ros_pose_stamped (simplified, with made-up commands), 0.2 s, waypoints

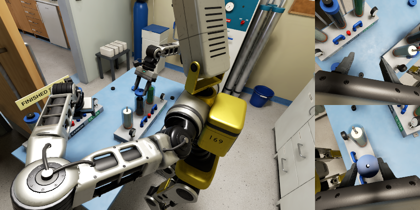R 355 -87 204, 8 46 -88, 99 -16 0, 53. L 445 203 225, 30 -37 -88, -77 -64 0, 67. Base. Camera -17 498 717, 31 -69 -66, -88 -47 8
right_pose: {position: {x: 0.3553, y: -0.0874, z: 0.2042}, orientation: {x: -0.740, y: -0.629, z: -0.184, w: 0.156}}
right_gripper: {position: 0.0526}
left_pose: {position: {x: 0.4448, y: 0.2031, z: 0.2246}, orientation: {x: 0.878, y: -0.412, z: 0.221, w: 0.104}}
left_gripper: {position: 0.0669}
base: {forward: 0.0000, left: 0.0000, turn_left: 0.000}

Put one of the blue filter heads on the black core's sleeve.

right_pose: {position: {x: 0.3553, y: -0.0874, z: 0.1981}, orientation: {x: -0.740, y: -0.628, z: -0.184, w: 0.156}}
right_gripper: {position: 0.0428}
left_pose: {position: {x: 0.4451, y: 0.2029, z: 0.2245}, orientation: {x: 0.878, y: -0.412, z: 0.221, w: 0.104}}
base: {forward: -0.0001, left: 0.0000, turn_left: 0.000}
